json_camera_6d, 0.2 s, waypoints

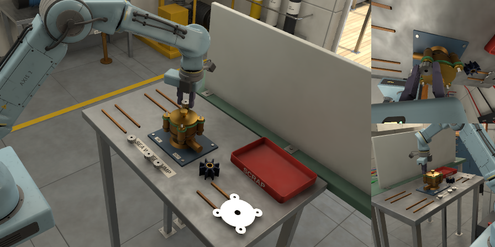R 12 -60 1079, -4 80 60, 89 30 -33, 25. Base. Camera 717, 4 -80 -60
{"arm": {"position": [0.012, -0.060, 1.079], "rotation": [0.447, -0.524, 0.725, 0.893, 0.300, -0.335], "gripper": 0.025}, "base": [0.000, 0.000, 0.000]}

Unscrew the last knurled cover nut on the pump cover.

{"arm": {"position": [0.011, -0.067, 1.087], "rotation": [-0.432, -0.558, 0.709, 0.901, -0.231, 0.368], "gripper": 0.015}, "base": [0.000, 0.000, 0.000]}
